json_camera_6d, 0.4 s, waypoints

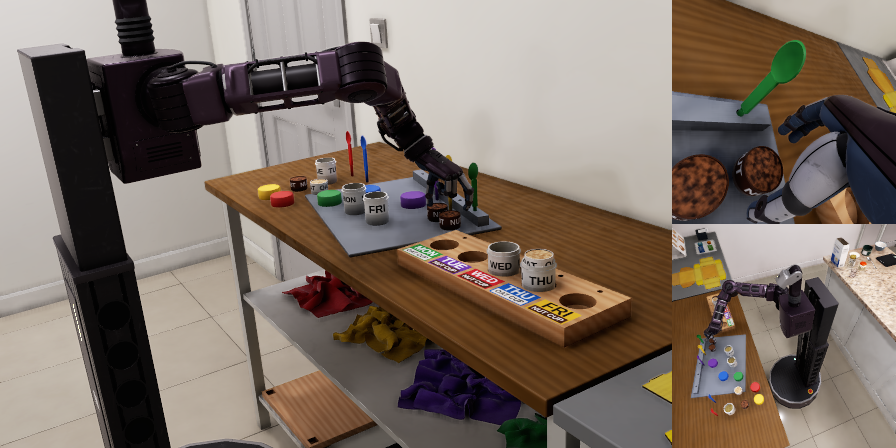R 234 -44 1496, 10 94 34, 88 8 -46, 67, tips 12 -1 105, 20 79 106, 5 79 106, -8 34 55, -18 33 50. Base. Camera 549, -9 -94 -34
{"arm": {"position": [0.234, -0.044, 1.496], "rotation": [0.461, -0.345, 0.817, 0.882, 0.080, -0.464], "gripper": 0.067, "thumb": [0.012, -0.001, 0.105], "index": [0.020, 0.079, 0.106], "middle": [0.005, 0.079, 0.106], "ring": [-0.008, 0.034, 0.055], "little": [-0.018, 0.033, 0.050]}, "base": [0.000, 0.000, 0.000]}

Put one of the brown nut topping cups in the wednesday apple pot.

{"arm": {"position": [0.235, -0.036, 1.500], "rotation": [0.460, -0.345, 0.818, 0.883, 0.079, -0.463], "gripper": 0.059, "thumb": [0.012, 0.003, 0.105], "index": [0.020, 0.076, 0.106], "middle": [0.005, 0.075, 0.106], "ring": [-0.008, 0.033, 0.055], "little": [-0.017, 0.033, 0.050]}, "base": [0.000, 0.000, 0.000]}
